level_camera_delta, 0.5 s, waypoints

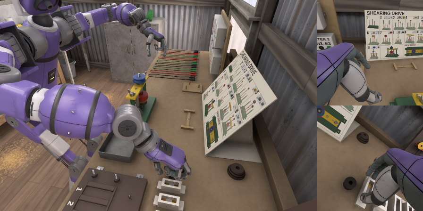R 33 471 325, 0 100 0, 98 0 -18, 41, tips 15 19 124, 24 75 126, 6 75 125, -10 40 66. L -9 317 905, -1 82 -57, -100 0 2, 41, tips 15 -8 124, 15 -85 125, 7 -44 74, -10 -40 66. Base. Camera 529, 0 58 82, 100 0 0

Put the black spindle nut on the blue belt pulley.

R506518530501500501501t500500501i500500500m500500501r500500500 L499499500500500500501t500500500i500499500m500500499r500500500 B500500500
